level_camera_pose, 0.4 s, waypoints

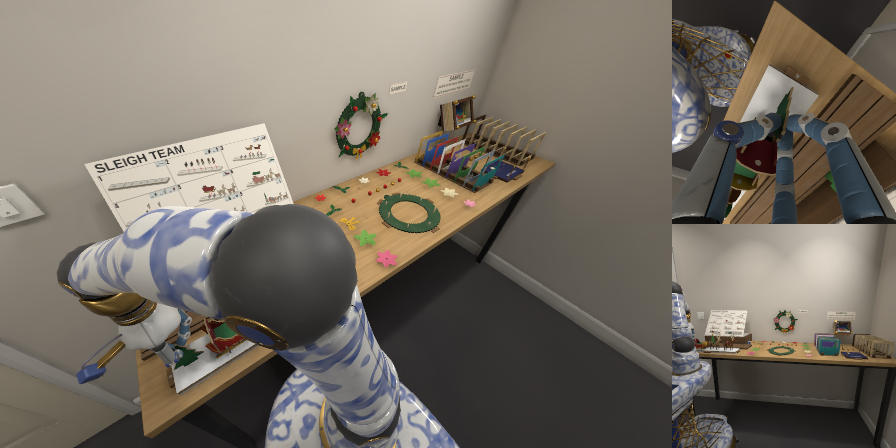R -323 517 200, -2 100 -1, -59 0 81, 5, tips 0 -12 147, 8 6 146, -8 6 146. Base. Head -38 42. Camera 614, 0 67 74, 100 0 0
R419629300498600499441500581005t500500500i500500500m500500500 B500500500 E500500

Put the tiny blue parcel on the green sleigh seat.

R419628300498600499441500581040t500482499i517509500m482509500
